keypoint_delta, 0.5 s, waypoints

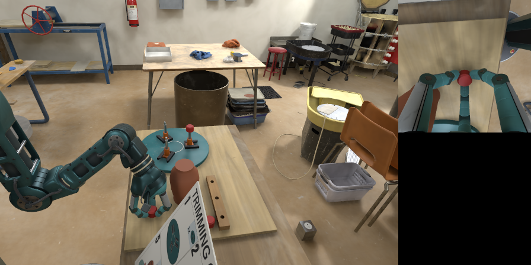R -119 578 452, -1 100 0, -91 0 40, 25, tips 0 -21 152, 18 10 151, -18 10 151. Base. Camera 608, 2 56 83, 100 -3 0

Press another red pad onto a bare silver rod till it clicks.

R484472522490499508517500495t500509496i488493494m512493494 B500500500
